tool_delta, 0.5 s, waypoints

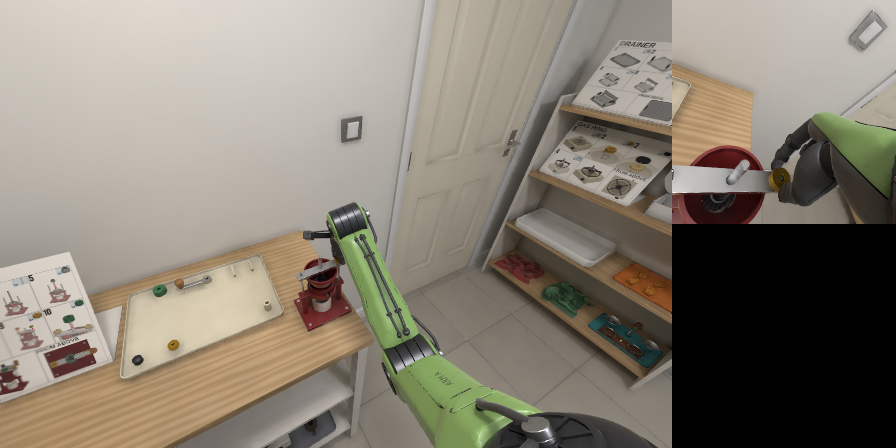R 8 531 550, 0 100 0, -1 0 100, 4, tips 4 33 125, 26 58 126, 7 45 69, -10 42 61. Base. Camera 1581, 0 61 80, 100 0 0

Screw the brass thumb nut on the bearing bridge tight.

R500500501500500500496t513507497i491493497m500500499r500500500 B500500500
